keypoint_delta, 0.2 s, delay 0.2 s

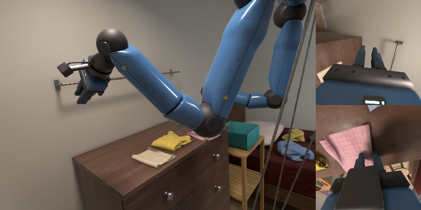R 254 354 984, -6 100 -5, 81 8 59, 28. L -250 50 560, -66 58 49, -31 -79 52, 22. Base. Camera 558, -2 18 98, 100 10 0

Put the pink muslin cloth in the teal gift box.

R495502498505501502491501491 L499500500499501500500501500 B500500500
